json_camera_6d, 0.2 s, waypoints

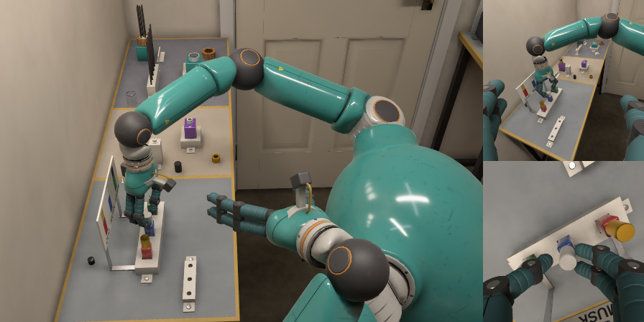R -210 118 1156, 1 76 65, -41 59 -69, 24, tips 0 -21 145, 12 21 147, -12 20 146. L 28 57 792, -45 -30 84, 89 -15 43, 126, tips 0 75 145, 12 -74 147, -12 -74 147. Base. Camera 937, 0 -75 -66
{"right": {"position": [-0.210, 0.118, 1.156], "rotation": [0.913, 0.258, -0.317, -0.408, 0.593, -0.694], "gripper": 0.024, "thumb": [0.000, -0.021, 0.145], "index": [0.012, 0.021, 0.147], "middle": [-0.012, 0.020, 0.146]}, "left": {"position": [0.028, 0.057, 0.792], "rotation": [0.005, -0.944, -0.330, 0.891, -0.146, 0.431], "gripper": 0.126, "thumb": [0.000, 0.075, 0.145], "index": [0.012, -0.074, 0.147], "middle": [-0.012, -0.074, 0.147]}, "base": [0.000, 0.000, 0.000]}

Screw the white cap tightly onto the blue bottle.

{"right": {"position": [-0.210, 0.118, 1.153], "rotation": [0.968, 0.160, -0.196, -0.252, 0.641, -0.725], "gripper": 0.024, "thumb": [0.000, -0.021, 0.145], "index": [0.012, 0.019, 0.147], "middle": [-0.012, 0.020, 0.146]}, "left": {"position": [0.028, 0.057, 0.792], "rotation": [0.005, -0.944, -0.330, 0.891, -0.146, 0.431], "gripper": 0.126, "thumb": [0.000, 0.075, 0.145], "index": [0.012, -0.074, 0.147], "middle": [-0.012, -0.074, 0.147]}, "base": [0.000, 0.000, 0.000]}
